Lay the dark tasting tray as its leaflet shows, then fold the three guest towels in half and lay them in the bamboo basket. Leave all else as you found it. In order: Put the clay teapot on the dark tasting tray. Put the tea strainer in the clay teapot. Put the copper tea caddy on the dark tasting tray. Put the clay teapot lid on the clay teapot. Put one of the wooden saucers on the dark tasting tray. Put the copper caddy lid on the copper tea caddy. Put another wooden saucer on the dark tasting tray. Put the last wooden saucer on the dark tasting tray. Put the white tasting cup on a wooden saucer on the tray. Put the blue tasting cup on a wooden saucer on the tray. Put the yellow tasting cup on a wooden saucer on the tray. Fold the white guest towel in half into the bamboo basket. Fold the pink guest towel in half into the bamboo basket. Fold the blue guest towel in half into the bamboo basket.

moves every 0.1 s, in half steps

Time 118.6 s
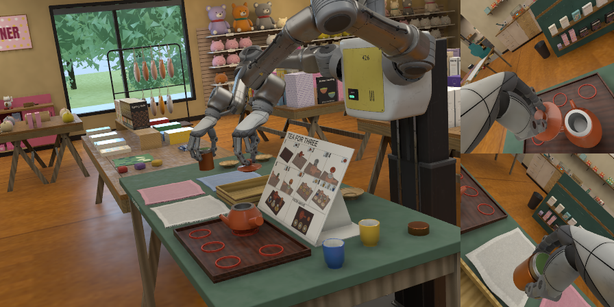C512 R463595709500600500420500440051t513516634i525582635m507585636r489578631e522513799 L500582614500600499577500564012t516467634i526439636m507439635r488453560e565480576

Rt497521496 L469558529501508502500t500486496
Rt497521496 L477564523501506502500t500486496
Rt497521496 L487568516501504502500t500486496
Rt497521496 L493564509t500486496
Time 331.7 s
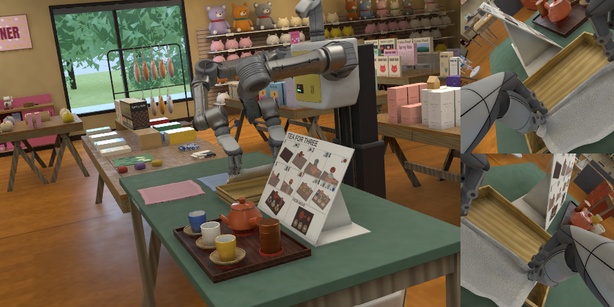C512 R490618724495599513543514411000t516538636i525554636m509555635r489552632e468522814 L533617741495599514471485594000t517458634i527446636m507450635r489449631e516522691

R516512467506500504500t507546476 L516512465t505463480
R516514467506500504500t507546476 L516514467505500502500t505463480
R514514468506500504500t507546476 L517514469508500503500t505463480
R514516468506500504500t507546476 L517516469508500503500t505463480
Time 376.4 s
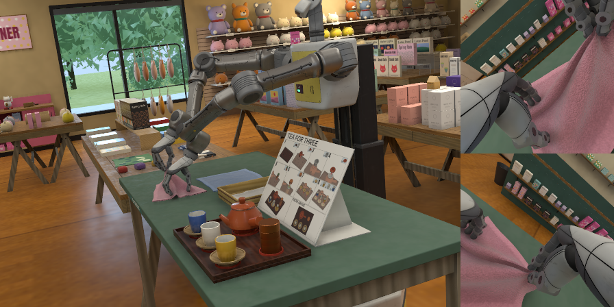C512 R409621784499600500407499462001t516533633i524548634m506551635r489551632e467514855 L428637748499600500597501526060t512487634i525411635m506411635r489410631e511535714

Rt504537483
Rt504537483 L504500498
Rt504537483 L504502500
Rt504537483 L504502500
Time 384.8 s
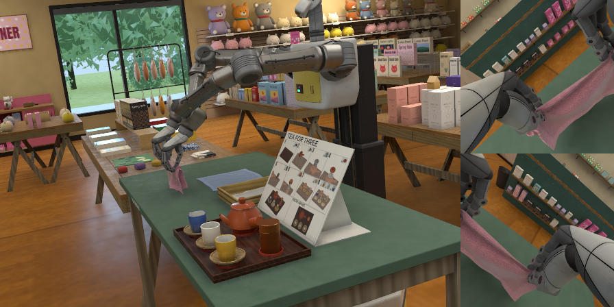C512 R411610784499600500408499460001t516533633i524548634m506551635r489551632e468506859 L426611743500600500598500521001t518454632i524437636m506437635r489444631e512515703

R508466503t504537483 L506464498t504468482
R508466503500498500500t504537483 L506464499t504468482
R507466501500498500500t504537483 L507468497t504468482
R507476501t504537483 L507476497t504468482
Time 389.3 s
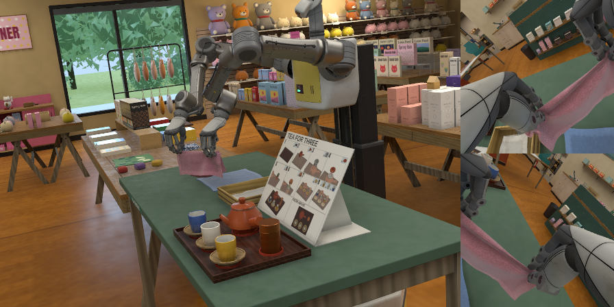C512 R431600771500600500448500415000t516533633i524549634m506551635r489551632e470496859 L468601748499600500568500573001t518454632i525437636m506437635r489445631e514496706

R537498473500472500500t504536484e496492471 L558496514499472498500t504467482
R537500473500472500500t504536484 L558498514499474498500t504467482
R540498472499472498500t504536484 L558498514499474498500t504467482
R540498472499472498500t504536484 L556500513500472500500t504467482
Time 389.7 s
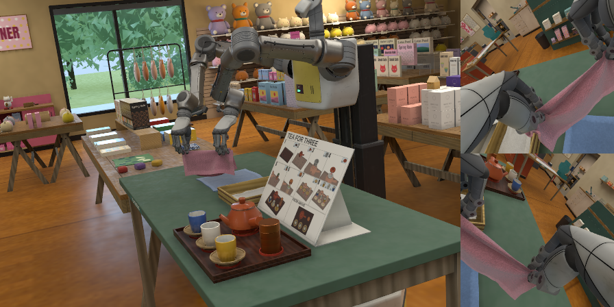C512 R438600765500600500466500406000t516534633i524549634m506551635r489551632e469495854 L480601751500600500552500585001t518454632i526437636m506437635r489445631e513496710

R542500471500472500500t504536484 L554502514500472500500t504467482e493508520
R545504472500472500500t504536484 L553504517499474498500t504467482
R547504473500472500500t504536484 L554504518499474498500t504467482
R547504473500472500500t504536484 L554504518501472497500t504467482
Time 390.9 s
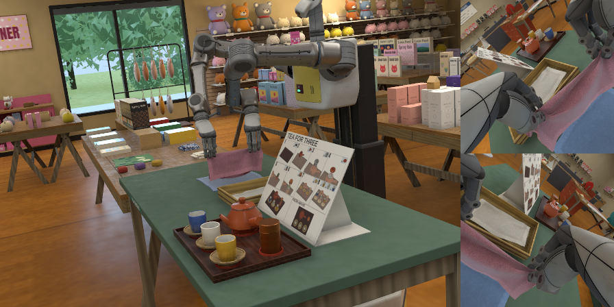C512 R468604748500600500526500404000t516535633i524549634m506551636r489551632e468493835 L510604762500600500494500600001t518454632i526438636m506437636r489445631e509506721

R560504472500472500500t504536484 L541504515502474499500t504467482
R559504475500472500500t504536483 L539504514499474498500t504467482
R548502480500478500500t504536483 L532504513499478498500t504467482
R535502485500484500500t504535483 L521502508500484500500t504467482
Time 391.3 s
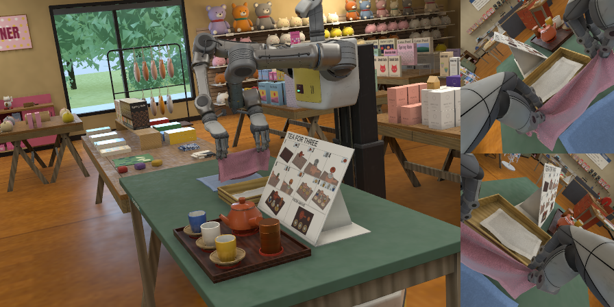C512 R479605743500600500543500410000t516535633i524550634m506551636r489551632e469493827 L517605765500600500476500597001t518454632i526438636m506437636r489445631e508510722

R520500491t504535484 L512500503t504467482
Rt504535484 Lt504467482
Rt504535484 Lt504467482
Rt504535484 Lt504467482
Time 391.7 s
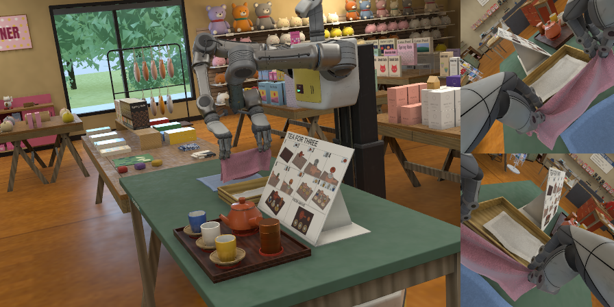C512 R481605742500600500546500411000t516535633i524550634m506551636r489551632e469493825 L519605765500600500473500596001t518454632i526438636m506437636r489445631e508511722

Rt504535484 Lt504467482
Rt504535484 Lt504467482
Rt504535484 Lt504467482
Rt504535484 Lt504467482
Rt504535484 Lt504467482
Rt504535484 Lt504467482
Rt504535484 Lt504467482
R505500496t504535484 L505500496t504467482
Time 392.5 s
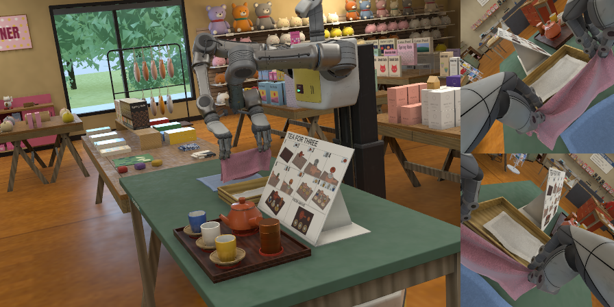C512 R481605742500600500547500411000t516535633i524550634m506551636r489551632e469493825 L519605765500600500473500596001t518454632i526438636m506437636r489445631e508511722

R506504489502500499500t504535484 L506504489503500501500t504467482
R507510480t504535484 L509510481505500502500t504467482
R510514472503500501500t504535484 L512514471505500502500t504467482
R510516467503500503500t504535484 L512514467505498502500t504467482
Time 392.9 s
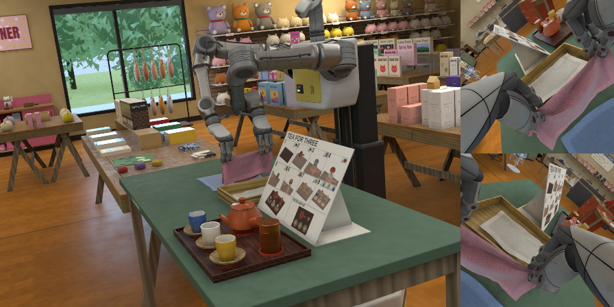C512 R483607738500600501546501411000t516535633i524550634m506551636r489551632e470495820 L520608761499600503473497596001t518454632i526438636m506437636r489445631e509512718

R510514467503500503500t504535484 L514514466507498501500t504467482
R511514469t504535484 L512514467506500504500t504467482
R513516468502500504500t504535484 L513516468506500504500t504467482
R511516469503500503500t504535484 L513516468505500502500t504466482
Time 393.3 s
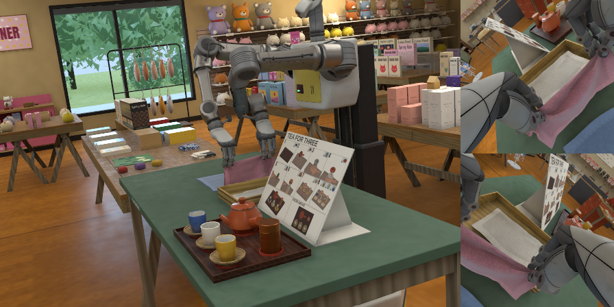C512 R485611731498600504546504411000t516535633i524550634m506551636r489551632e471497812 L522612754497600508473491596001t518454633i526438636m506437636r489445631e510513710

R513514468t504536484 L512514467505500502500t504466482
R512512467503500501500t504536484 L514514466507500501500t504466482
R514512468503500503500t504535483 L516514467508500503500t504466481
R514512468503500503500t504536483 L516512467508500503500t504466481m499514494
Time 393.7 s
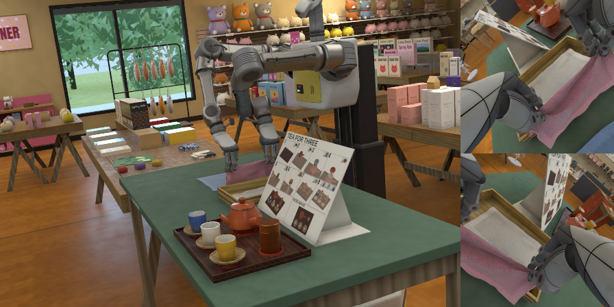C512 R487614724498600506546507411000t516535633i524550634m506551636r489551632e474499803 L524615747495599514474485595001t518454633i526438636m506437636r489445631e512514701

R514512468503500503500t504536483 L516510467508500503500t504466481
R513510468503500503500t504536483 L514510468506500504500t504466481
R515510470503500503500t504536483 L514512468506500504500t504466481
R515512470t504536483 L516512467508500503500t504466481r500501500
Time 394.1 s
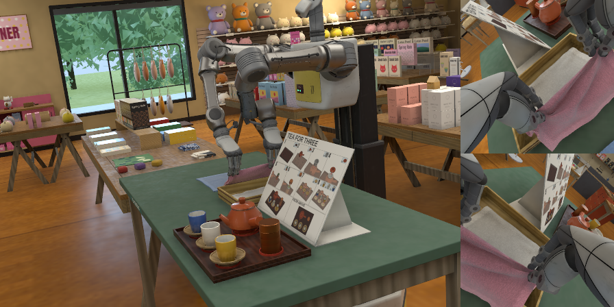C512 R490617717496599509545510411000t516535633i524550634m506551636r489551632e478500794 L527618740492598519475480595001t518455633i525438636m506437636r489445631e516514692

R514512468503500503500t504536483 L517512469508500503500t504466481e519496459
R514512468t504536483 L515512470507500501500t504466481i495525489
R513514470503500503500t504536483 L515514470507500501500t504466481
R514516472503500503500t504536483 L515516470508500503500t504466481
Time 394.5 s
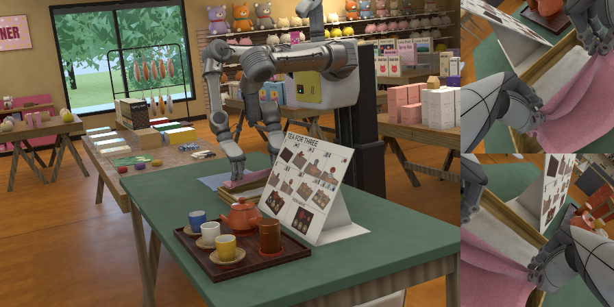C512 R492621710495599512545513412000t516535633i524550634m506551636r489551632e483502785 L530621733491596525475473593001t518455633i526439636m506438636r489446631e520514683

R514516472503500503500t504536483 L515518470508500503500t504465481
R512516473503500503500t504536483 L514516472508500503500t504465481m500514494
R512518473503498503500t504536483 L514516472508500503500t504465481
R514520472503498503500t504536483 L514520472508500503500t505464480i494525488
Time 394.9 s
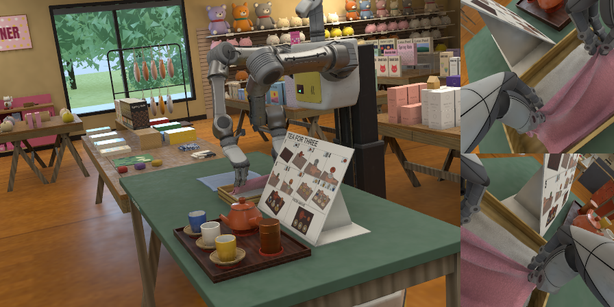C512 R495625704494599515545517412000t516535633i524550634m506551636r489551632e489505776 L532625726489594531476467591000t518455633i526439636m506438636r489446631e526516674

R513522475503500503500t504536483 L514524477508500503500t505464480r500501500
R510524478503500501500t504536483 L513526479508500503500t505464480
R510526483503500501500t504536483e518538477 L511526480508498503500t505464480
R509522485503500503500t504536483e514536483 L508522483506498504500t505464480
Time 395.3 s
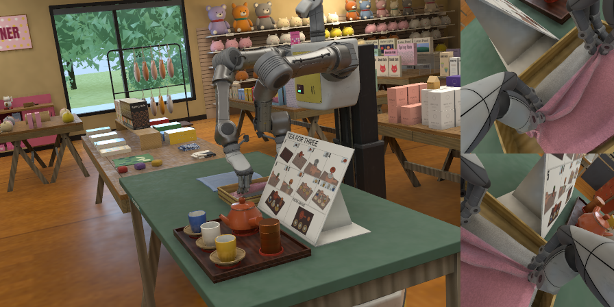C512 R497631699493598518544519413000t516535633i524550634m506551635r489551632e494511770 L534631721486592537476461589000t518455633i526439636m506439636r489446631e532519666

R506516489t504536483 L508518488503500503500t505464480
R504510494t504536483 L507510495503500501500t505464480
Rt504536483 Lt505464480
Rt504536483 Lt505464480
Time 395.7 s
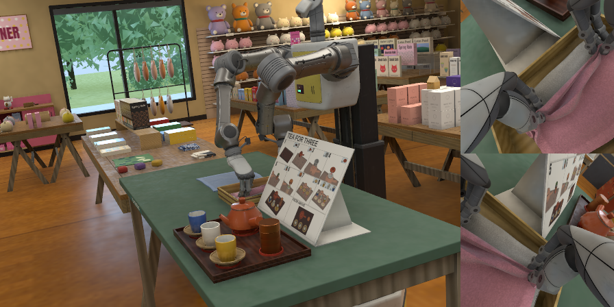C512 R497633697492598519544520413000t516535633i524550634m506551635r489551632e496514768 L535633720485591538477459588000t518455633i526439636m506439636r489446631e534521664

Rt504536483 Lt505464480
Rt504536483 Lt505464480
Rt503532486i495484491m500491494r500503500 Lt504469484i496521491m500510495r500497500
Rt501516494i499501498m501505498r500508500 Lt499492495i498503497m500496498r500491501
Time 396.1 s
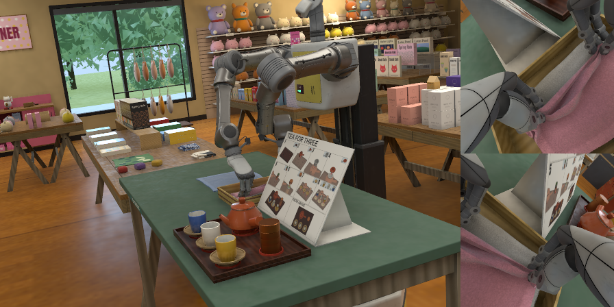C512 R497633697492598519544520413000t516535633i525550634m507552635r489552632e496514768 L535633720485591538477459588000t518456633i530441636m507438636r489445631e534521664

Rt499497500i501519501m501523502r500520502 Lt496519501i499483500m500486500r500471501
Rt498489501i502524501m499524500r500522501 L501498502t495529501i497476500m500481500r500468500
Rt497485502i500523500m499521500r500515500 Lt495532501i498475499m500480500r500478499
R502498504502500499500t498489501i499514500m500508499r500509498 Lt497517500i498486499
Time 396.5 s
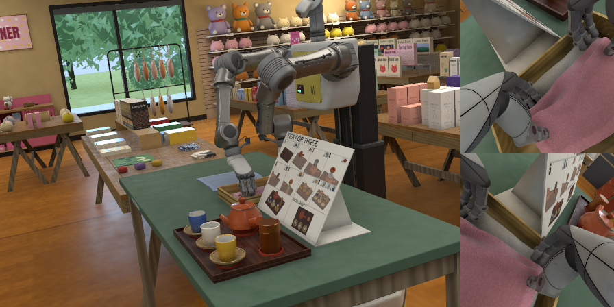C512 R497633697492598519544520413031t515527634i526574635m506576636r489573633e496514768 L535633720486591538477459588045t513481634i527419635m507419635r489415632e534521664

Rt499497501i499504500 Lt499505500i497492500m500492500r500497499
Rm500499500 Lt500499500
Rt500501500i500498500
Lt500499500m500496501
Li500498500
Lr500501500
hold
Li501498500
hold
Li501499501
Lr500500501
Li500499500
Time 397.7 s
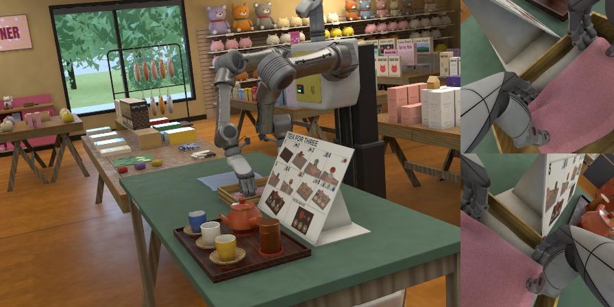C512 R497633697493598520545521413037t514524634i525577635m506578635r489578631e496514767 L535633720486591538477459588056t513485634i525413636m506413635r489413632e534520664

hold
Lm500497501
Li500499500
hold
hold
Lm501498500r500501499
Li501500500
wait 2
Lr500499500
Li500500501
R501498506 Lm500497501
Li499500500
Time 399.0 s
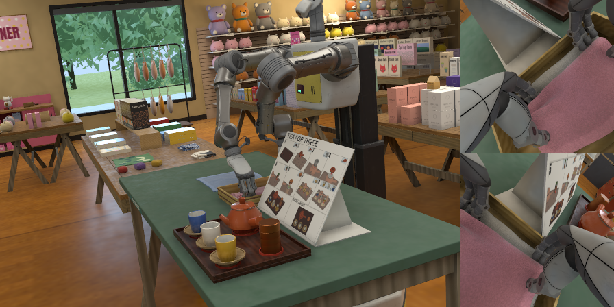C512 R497632698493598520544521413037t514524634i525577635m506578635r489578631e496514768 L535633720486591538477459588055t513485634i525414636m507413635r489413631e534520664

Lm499498501
hold
hold
R501490502 L502492504496500500500
R501478502497500499500e489498509 L502480504491500499500
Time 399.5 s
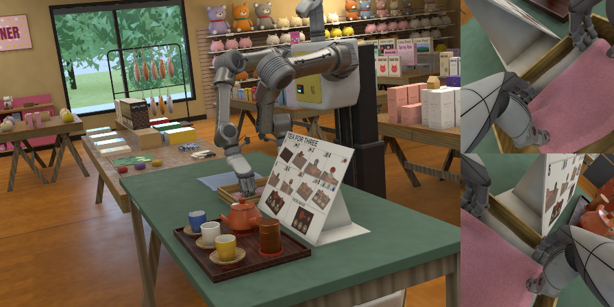C512 R497631697493598519545521413037t514524634i525577635m506578635r489578631e496514768 L535632720486592536477461589056t513485634i525414635m506413636r489413631e534520665

R502468504e485488515 L502468504488500497500
R501462506496500500500 L500462504484500494500m500501500
R498458510493500499500 L501460506482500493500m500502499
R491460515492500497500 L502462510479500492500e465472545
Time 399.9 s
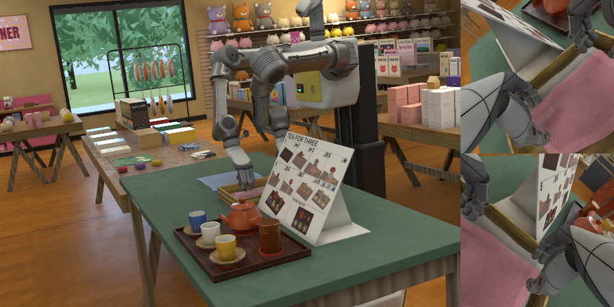C512 R497623698493599515545517412037t514524634i525577635m506578635r489578631e492508772 L535624720490596525475473593055t513485634i524414635m506413635r489413631e529515670

R490462517491500495500 L501462513479500492500e466474547
R490464517491500495500 L499462513479500492500
R493470514494500496500 L500470511484500494500
R498478510497500497500 L501480508489500496500
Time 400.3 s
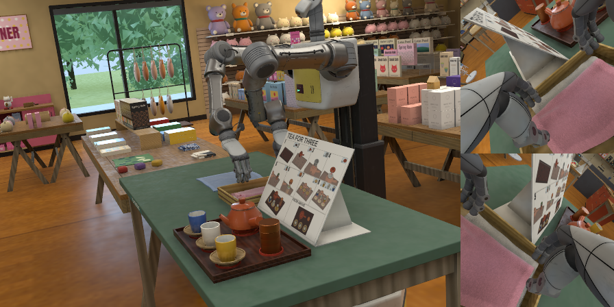C512 R495617701496599510545511411037t514524634i525577635m506577635r489578631e486504780 L535618721495599513474486596055t513485634i524414635m506414635r489413631e523510680

R500488504 L502490504493500499500
hold
hold
hold
R502498504
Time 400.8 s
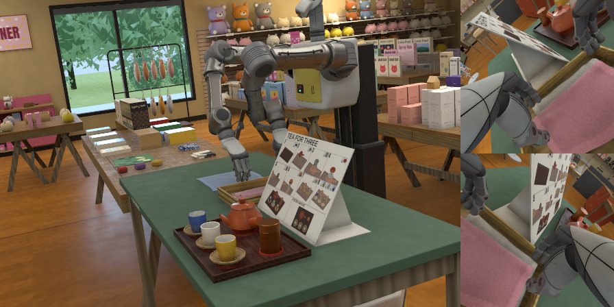C512 R494616701496599510545510411037t514524634i525577635m506577635r489578631e485504781 L535617721495599510474489596055t513485634i524414635m506414635r489413631e521510682

hold
L502500504
L501500506
hold
hold
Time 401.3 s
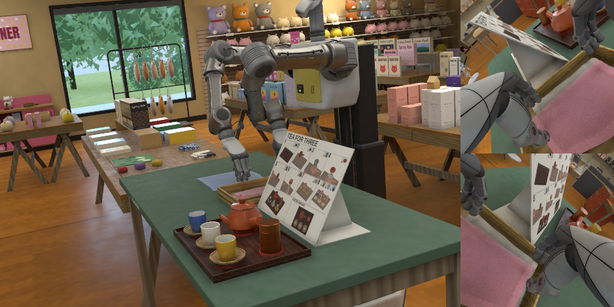C512 R494616701496599510545510411037t514524634i525577635m506577635r489578631e485503781 L535617722495599510474489596055t513485634i524414635m506414635r489413631e521510682

hold
R493498520498508501500t499496500i500504500m500504500r500504500 L499498507499506498500t499503500i500496500m500496500r500496500
R481496541496518500500t499493500i500507500m500507500r500508500 L494496516497512497500t499507500i500493500m500493500r500493500
R470494561493526499500t498490500i500510500m500510500r500510500 L489494524495520498500t498510500i500490500m500490500r500490500
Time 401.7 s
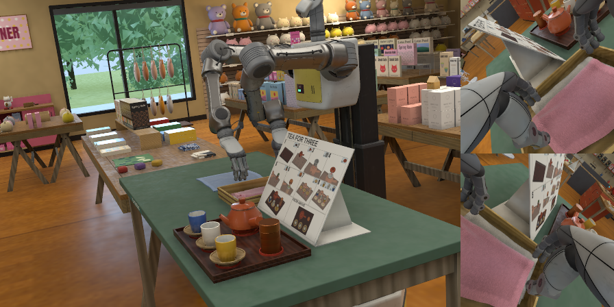C512 R492616706497600508537509407047t513519634i525582635m506583635r489583631e482503786 L534617724497600509480491598065t512489634i525408635m506409635r489408631e520510684

R462494575493530499500t498489500i500511500m500511500r500511500 L484494529493526499500t499509500i500491500m500491500r500491500
R463494581495530498500t498489500i500511500m500511500r500511500 L482494529493530499500
R465496580495530498500t498489500i500511500m500511500r500511500 L481496528494532501500
R468496579493530499500i500508500r500508500 L480496524494530501500
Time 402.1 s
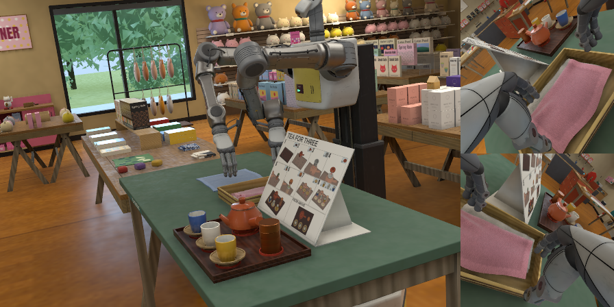C512 R484615723500600504515504401074t511506634i525596635m506596635r489597631e471504807 L530616729500600504502496600079t511497634i525401635m506402635r489401631e515509694

R469496581494530501500 L478494525494530501500
R472496582496530500500 L478496525494532501500
R476500582496530500500 L478498525496532502500
R481502578498532501500 L475502524498530501500
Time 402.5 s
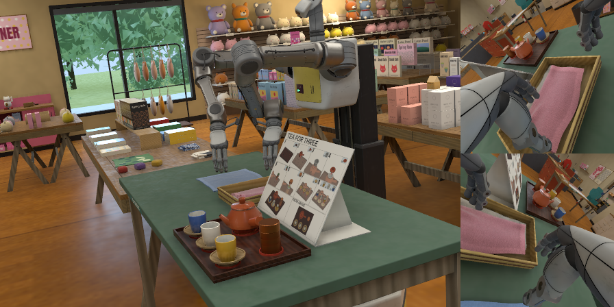C512 R478615741500600499492499400079t511503634i525599635m506599635r489600631e466509831 L525615734500600501526499597079t511497634i525401635m506402635r489400631e512507703

R485504576500532500500e497512573 L475504522500530500500
R488504573502530499500 L474504520501532502500
R489506572502530499500 L472502521501532502500
R492506573500532500500 L473504523500532500500
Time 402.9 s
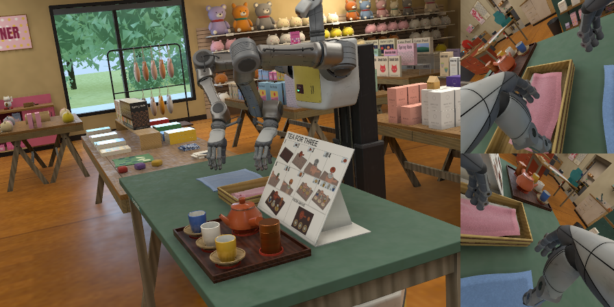C512 R475616757500600499468500405080t511503634i525599635m506599635r489600631e466512848 L518617739500600500548499588079t511497634i525401635m506401635r489400631e511505709

R492504573501532502500 L472504525500532500500e497488523
R492504573501532502500 L467504525501532502500e498484525
R496504571502530499500 L467504525501532502500e498484520
R497506569502530499500 L465502526501530502500e499490513
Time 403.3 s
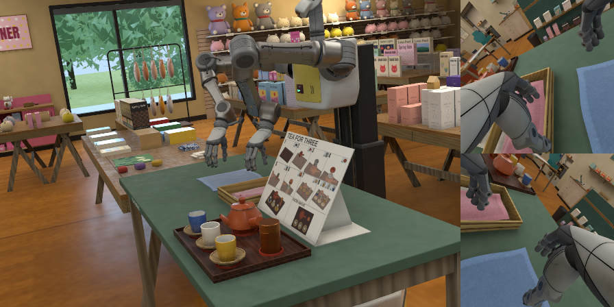C512 R473617771500600499449499414080t511503634i525599635m506599635r489600631e468515863 L512618744501600500565500576079t511497634i525401635m506401635r489400631e510502714

R498504566500532500500 L463502527501530502500
R501506567500532500500e516508552 L463504527501532502500
R501506567502530499500e517508545 L462504529500532500500e501504491
R502508565503532501500e517512545 L461508532500532500500e500516485
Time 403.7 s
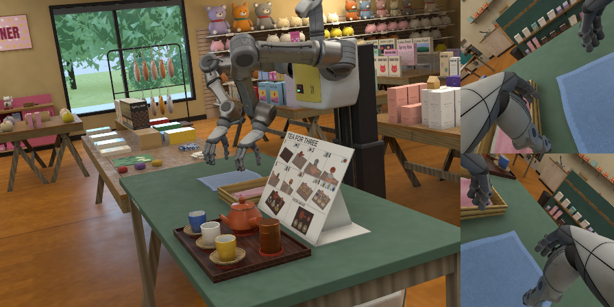C512 R472618786500600499430500428080t511503634i525599635m506599635r489600631e472517875 L503619751501600500581500558079t511497634i525401635m506401635r489400631e510501716

R503514564501532502500e519520544 L460514534503530501500e499520492
R507530567501530502500e520530541 L465530539501530502500e496544491
R507544567500528500500e520540537 L466542543501530502500e494556496
R508556560500526500500e517548530 L472556540502526504500e491558510
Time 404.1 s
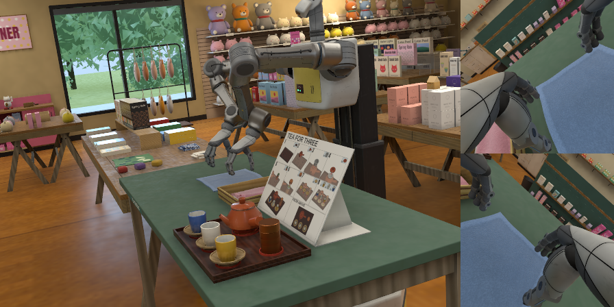C512 R473624800500600499416499446080t511503634i525599635m506599635r489600631e477524885 L495625759501600499592500538079t511497634i525401635m506401635r489400631e509509715

R509560551501522502500e514550518 L476560536502522504500
R506552530501514502500e508542508 L488552523501512502500
R505540511e499528494 L497540508
R504522500e499518492 L502522499503500501500
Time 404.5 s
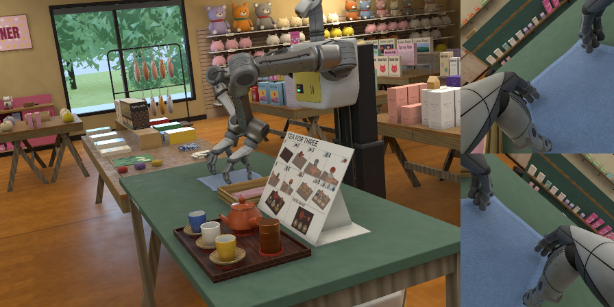C512 R474636808499600499410499456080t511503634i525599635m506599635r489600631e479532887 L491637765500600499596500529079t511497634i525401635m506401635r489400631e508519719

L504506498
hold
hold
hold
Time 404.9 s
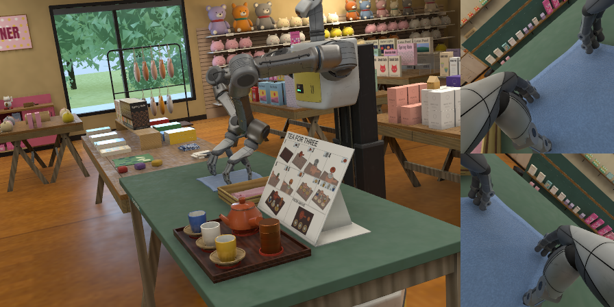C512 R474637808499600499410499456080t511503634i525599635m506599635r489600631e479533887 L491637765499600500596501529079t511497634i525401635m506401635r489400631e508520719

hold
R502498495 L503498497
L502498495
hold
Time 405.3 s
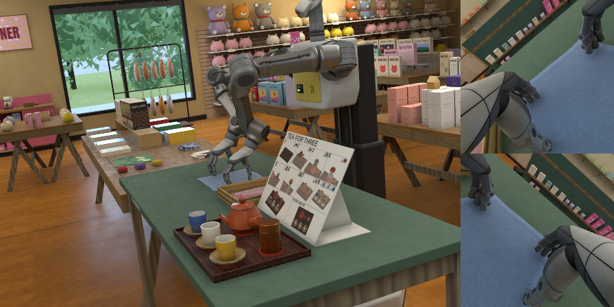C512 R474637807499600500410499456080t511503634i525599635m506599635r489600631e479534887 L491637764499600500596501529079t511497634i525401635m506401635r489400631e509520718

hold
hold
R505500496 L503502497
R506504489 L506506493
R506506489 L507508491
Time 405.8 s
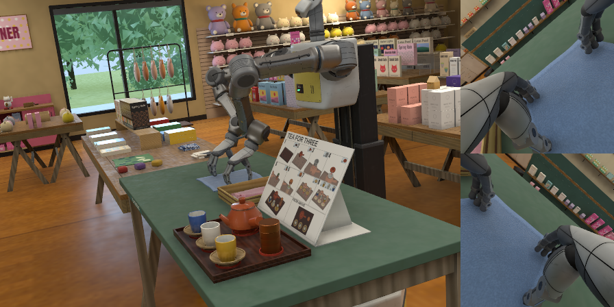C512 R474637806499600499410499456080t511503634i525599635m506599635r489600631e479534886 L492638763499600500596500529079t511497634i525401635m506401635r489400631e509520718

R506506493 L504506494
R503504497 L503506497498500501500
R502504499 L503506497
R502504499 Lm500499501
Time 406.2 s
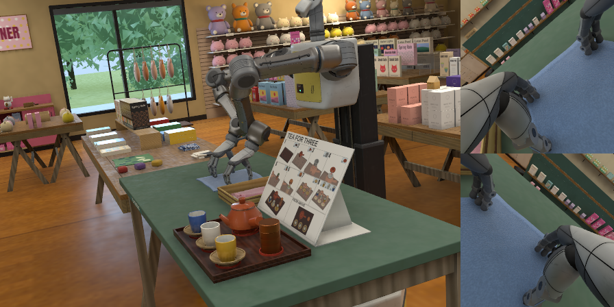C512 R475639806499600499410499456079t511503634i525599635m506599635r489600631e478536885 L492639763499600500596501529079t511497634i525401635m507401635r489400631e509521718

R502504499
hold
R502502499t500500499
hold
Rm500501500 L503504497
R502502499 Lt500500499
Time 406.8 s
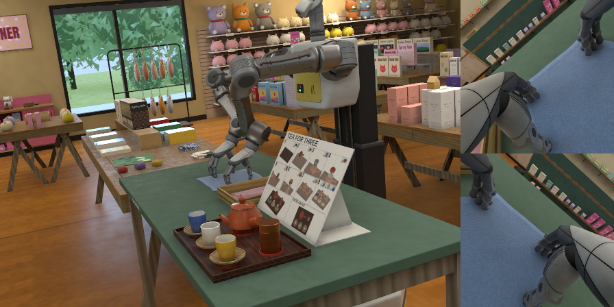C512 R475639806499600500410499456080t511503633i525599635m506599635r489600631e478536885 L492639763499600500596501529079t511497634i525401635m507401635r489400631e509521718

hold
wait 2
Rt500500501 Lm499498500
Rt501505501i500496500m500497500r500497500 Lt501495501i500503500m500503500r500504500
Rt501507500i500494500m500495500r500495500 Lt501493501i500505500m500505500r500506500
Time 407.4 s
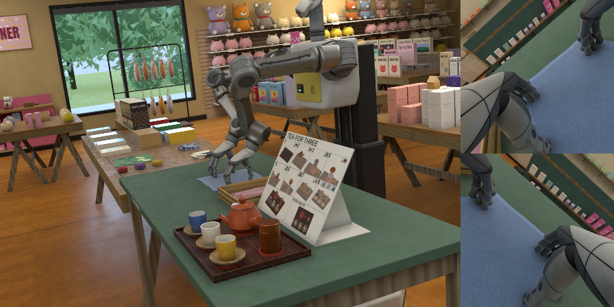C512 R475639806499600500410499456079t511503634i525598635m506598635r489598631e478536885 L492639763499600499596501529079t511497633i525402635m507402635r489402631e509521718

R502504499t501505500r500495500
Rt501506500i500494500m500495500r500495500 L503506497i500505500r500506500
R502502499t500502500i500494500m500495500r500495500 Lt500499500i500505500m499505500r500505500
Ri500494500m500495500r500495500 L504504498i500506500r500505500
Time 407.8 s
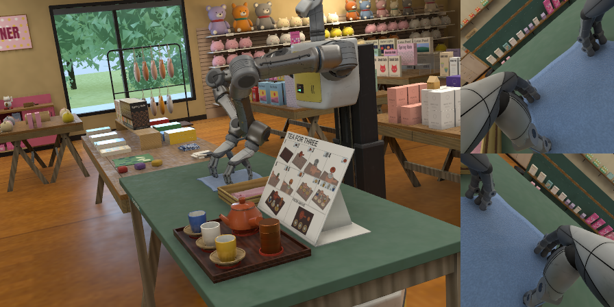C512 R475639805499600500410499456075t511503633i525592635m506596635r489592631e478536885 L491639763499600499596501529077t511497633i525405635m507402635r489410631e509521718

Ri500494500m500495500r500495500 Li500506500r500505500
Ri500494500m500495500r500495500 Li500506500m499505500r500505500
Rm500495500r500495500 Li500506500r500505500
Ri500495500m500495500r500495500 Lm500505500r500505500
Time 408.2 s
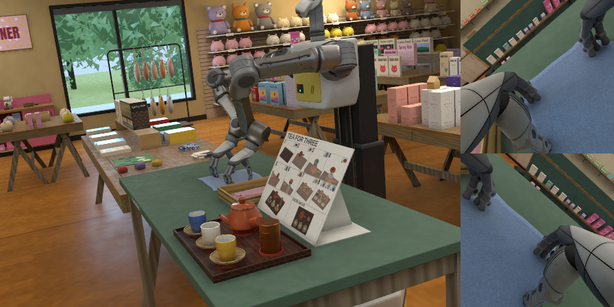C512 R474639805499600500410498456072t511503633i525589635m506593635r489585631e478536885 L491639763499600499596501529075t511497633i525409635m507404635r489416631e509521718

Ri500495500m500495500r500495500 Li500506500r500505500
Ri500495500m500495500r500495500 L504506498m500505500r500505500
Ri500495500m500495500r500495500 Lr500504500
Ri500495500m500495500r500495500 Li500505500m499505500r500504500
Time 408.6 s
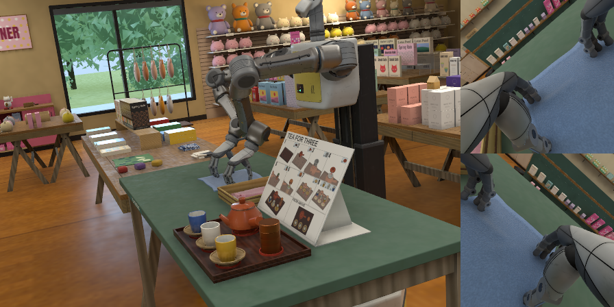C512 R474639805498600499410498456069t511503633i525586635m507590635r489579631e478536885 L491639763499600499596502529074t511498633i525410635m507405635r489422631e509521718

Ri500495500m500495500r500495500 L506504498r500504500
Ri499495500m500495500r500495500 Li500505500r500504500
Ri499495500m500495500r500495500 Li500505500m500505500r500504500
Ri499495500m500495500r500495500 Lr500504500
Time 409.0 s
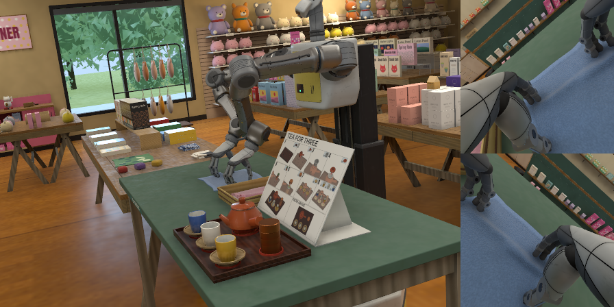C512 R474639805498600499410498455066t511503633i525584636m507587636r489573631e478536885 L491639763499600499596501529072t511497633i525411635m507407635r489427631e509521718

Ri500494500m500495500r500495500 Li500505500m500505500r500504500
Rm500495500r500495500 Lr500504500
Ri500494500m500494500r500495500 Li500505500m499505500r500504500
Ri500493499r500495500 L506506499r500504500
